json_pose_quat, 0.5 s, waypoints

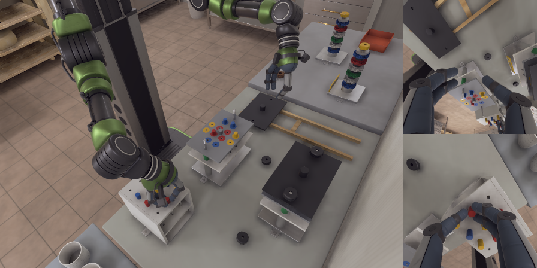R 614 -405 170, 0 0 -100, -56 -83 0, 6, tips 0 -12 146, 12 12 147, -12 12 147. L 667 85 254, -9 -20 -98, 81 -58 4, 43, tips 0 31 145, 12 -29 147, -12 -29 146. Base. Camera 952 -577 800, -49 48 -73, 77 64 -9
{"right": {"position": [0.614, -0.405, 0.170], "rotation": [0.001, -0.957, 0.292, 0.001], "gripper": 0.006, "thumb": [0.000, -0.012, 0.146], "index": [0.012, 0.012, 0.147], "middle": [-0.012, 0.012, 0.147]}, "left": {"position": [0.667, 0.085, 0.254], "rotation": [0.068, 0.886, 0.451, -0.085], "gripper": 0.043, "thumb": [0.000, 0.031, 0.145], "index": [0.012, -0.029, 0.147], "middle": [-0.012, -0.029, 0.146]}, "base": [0.000, 0.000, 0.000]}

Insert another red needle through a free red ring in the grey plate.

{"right": {"position": [0.613, -0.405, 0.254], "gripper": 0.000, "thumb": [0.000, -0.001, 0.142], "index": [0.012, 0.005, 0.144], "middle": [-0.012, 0.005, 0.144]}, "left": {"position": [0.667, 0.084, 0.254], "gripper": 0.044, "index": [0.012, -0.030, 0.147]}}
